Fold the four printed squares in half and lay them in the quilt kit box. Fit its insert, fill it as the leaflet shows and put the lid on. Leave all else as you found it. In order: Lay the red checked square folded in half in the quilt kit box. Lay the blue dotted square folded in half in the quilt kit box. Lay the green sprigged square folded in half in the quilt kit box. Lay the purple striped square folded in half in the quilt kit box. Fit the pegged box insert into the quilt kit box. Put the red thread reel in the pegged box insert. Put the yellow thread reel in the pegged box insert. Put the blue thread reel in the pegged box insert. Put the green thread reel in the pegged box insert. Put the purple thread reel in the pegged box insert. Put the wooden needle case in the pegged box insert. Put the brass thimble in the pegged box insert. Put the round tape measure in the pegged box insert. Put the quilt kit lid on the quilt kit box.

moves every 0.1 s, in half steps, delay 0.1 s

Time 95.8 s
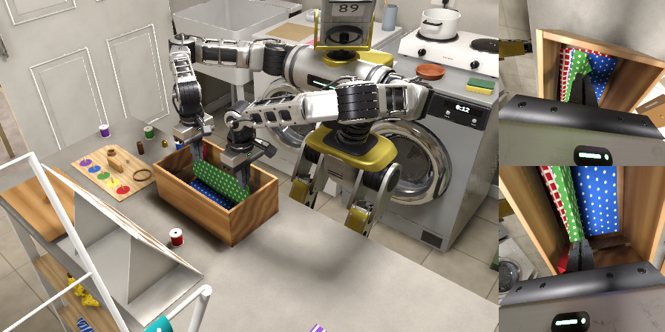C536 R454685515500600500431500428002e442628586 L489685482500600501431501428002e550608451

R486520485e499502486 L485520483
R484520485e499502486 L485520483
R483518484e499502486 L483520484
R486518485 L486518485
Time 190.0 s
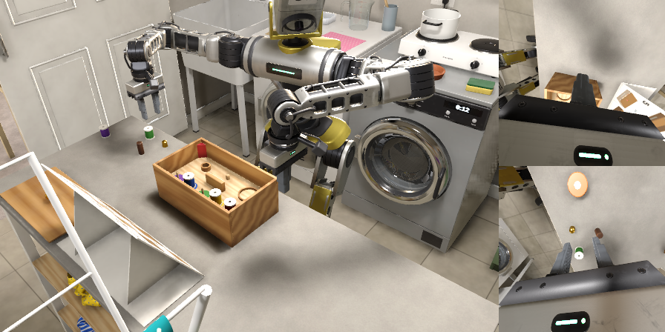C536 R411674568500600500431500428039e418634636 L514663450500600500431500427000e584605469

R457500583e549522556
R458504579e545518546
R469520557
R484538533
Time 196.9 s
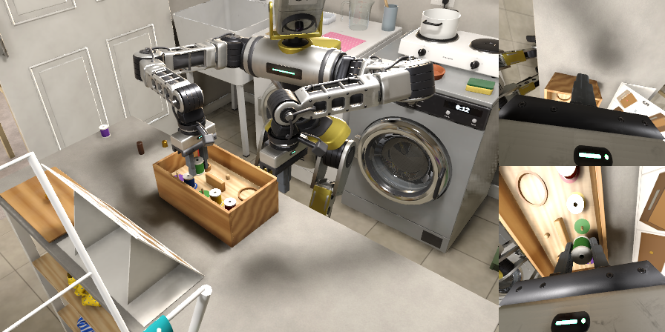C536 R459675487500600501431500428031e423625549 L514663450500600500431500427000e584605469

R500540500
R500536500
R500528500
R500514500
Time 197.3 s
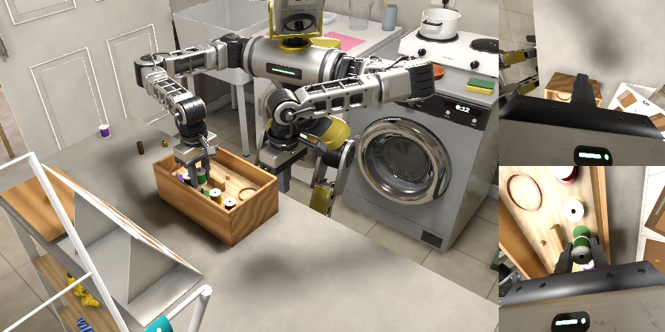C536 R460683486500600500431500428031e423629548 L514663450500600500431500427000e584605469

hold
hold
R500508500
R500512500
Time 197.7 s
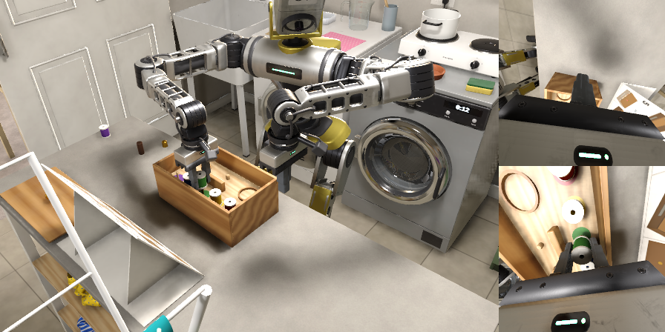C536 R460685486500600500431500428031e423630548 L514663450500600500431500427000e584605469

R500512500
R500510500
R500510500
R500510500
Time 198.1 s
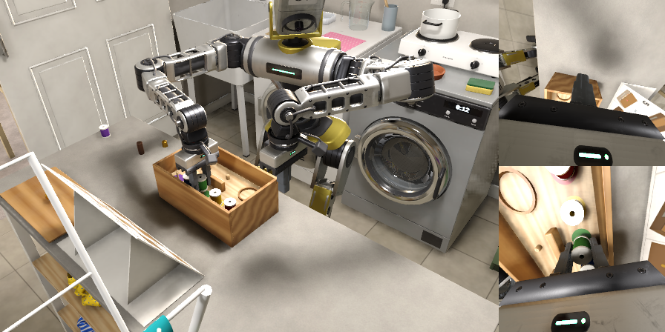C536 R460688486500600500431500428031e423631548 L514663450500600500431500427000e584605469

hold
hold
hold
R500506500e500498500
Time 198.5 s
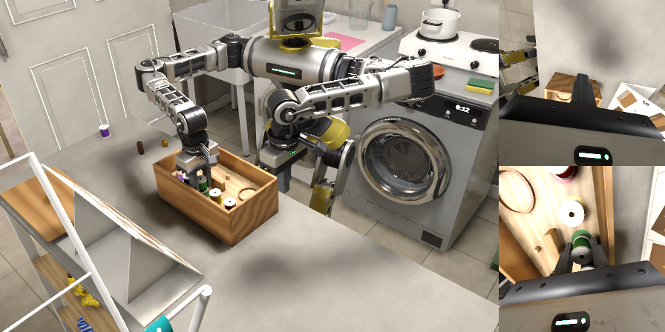C536 R460689486500600500431500428031e423632548 L514663450500600500431500427000e584605469

R500512500e500500500
R500516500e500504500
R500516500
R500514500
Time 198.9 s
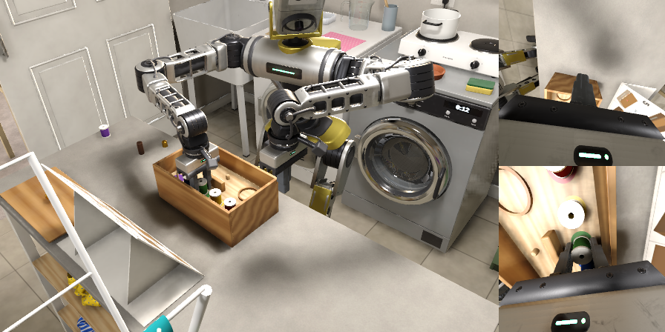C536 R460691486500600500431500428031e423632548 L514663450500600500431500427000e584605469

R500514500
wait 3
R500502500
R500500500
hold
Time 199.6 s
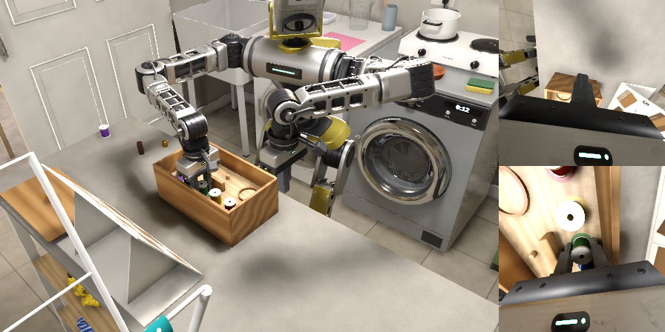C536 R460693486500600500431500428031e423633548 L514663450500600500431500427000e584605469

hold
R500498500500500500510
R500494500500500500508
R500486500
R500476500
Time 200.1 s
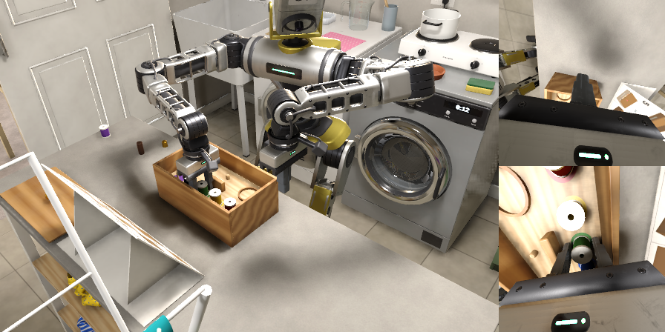C536 R460692486500600500431500428039e423633548 L514663450500600500431500427000e584605469

R500466500
R500458500
R500446500
R497440503
